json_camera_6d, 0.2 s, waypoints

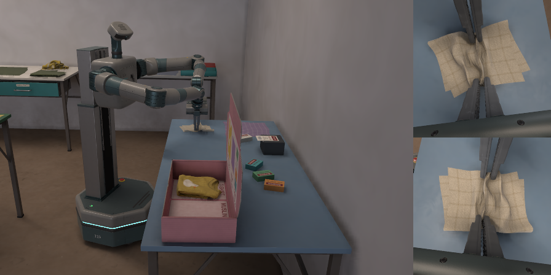R -63 -59 2275, -4 78 63, 100 2 4, 5. L -67 -99 2376, -2 100 2, -100 -2 -4, 10. Base. Camera 752, 3 -94 -34
{"right": {"position": [-0.063, -0.059, 2.275], "rotation": [-0.019, -0.628, 0.778, 0.999, 0.016, 0.038], "gripper": 0.005}, "left": {"position": [-0.067, -0.099, 2.376], "rotation": [0.044, 0.018, -0.999, -0.999, -0.015, -0.044], "gripper": 0.010}, "base": [0.000, 0.000, 0.000]}

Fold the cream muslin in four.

{"right": {"position": [-0.064, -0.058, 2.276], "rotation": [-0.021, -0.627, 0.779, 0.999, 0.016, 0.040], "gripper": 0.014}, "left": {"position": [-0.067, -0.098, 2.376], "rotation": [0.043, 0.019, -0.999, -0.999, -0.015, -0.043], "gripper": 0.020}, "base": [0.000, 0.000, 0.000]}
